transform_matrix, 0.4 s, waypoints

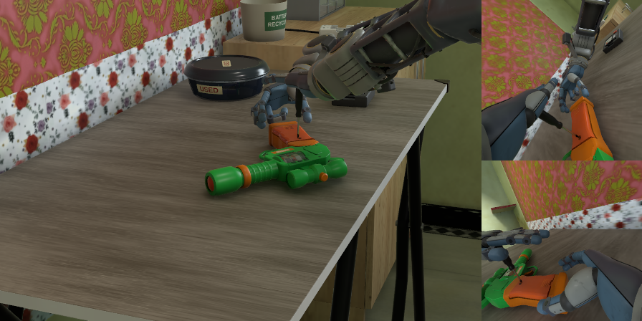R 867 -189 49, -25 86 -43, 96 28 0, 66, tips 12 0 104, 20 79 106, 5 79 105, -9 34 55. L 831 -122 73, 27 -32 -91, -58 69 -42, 26, tips 47 -87 62, 22 -121 81, 4 -130 84, -15 -122 82. Camera 664 1171 446, 19 -93 -33, -98 -20 -2
right matrix: -0.122 0.959 -0.254 0.867 0.417 0.282 0.864 -0.189 0.901 0.000 -0.434 0.049; gripper: 0.066; thumb: 0.012 0.000 0.104; index: 0.020 0.079 0.106; middle: 0.005 0.079 0.105; ring: -0.009 0.034 0.055
left matrix: -0.766 -0.583 0.271 0.831 -0.643 0.695 -0.323 -0.122 0.000 -0.422 -0.907 0.073; gripper: 0.026; thumb: 0.047 -0.087 0.062; index: 0.022 -0.121 0.081; middle: 0.004 -0.130 0.084; ring: -0.015 -0.122 0.082

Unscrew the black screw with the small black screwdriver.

right matrix: -0.063 0.981 -0.184 0.863 0.285 0.195 0.939 -0.198 0.956 0.007 -0.292 0.079; gripper: 0.044; thumb: 0.012 0.012 0.104; index: 0.020 0.069 0.106; middle: 0.005 0.067 0.105
left matrix: -0.767 -0.581 0.270 0.831 -0.641 0.695 -0.326 -0.122 0.001 -0.423 -0.906 0.067; middle: 0.004 -0.130 0.085
